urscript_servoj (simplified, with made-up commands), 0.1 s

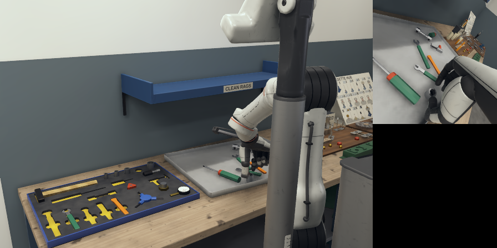R joints 12 -6 127 -57 44 65, 522 -188 853, 2 -2 -100, 54 -84 3, 21, tips 24 37 154, 24 97 156, 9 62 105, -14 57 94, -31 55 84. Torso joints 344. Base. Camera -508 545 1436, 87 -39 -29, -41 -91 -1
servoj([0.2181, -0.0975, 2.2139, -0.9939, 0.7739, 1.1336])
rq_move(216)
set_thumb([0.024, 0.037, 0.154])
set_index([0.024, 0.097, 0.156])
set_middle([0.009, 0.062, 0.105])
set_ring([-0.014, 0.057, 0.094])
set_little([-0.031, 0.055, 0.084])
set_torso([0.344])
set_base([0.000, 0.000, 0.0000])

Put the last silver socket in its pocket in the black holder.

servoj([0.2185, -0.0901, 2.2238, -1.0052, 0.7593, 1.1571])
set_thumb([0.024, 0.037, 0.155])
set_index([0.024, 0.096, 0.156])
set_middle([0.009, 0.062, 0.106])
set_ring([-0.014, 0.057, 0.093])
set_little([-0.030, 0.055, 0.084])
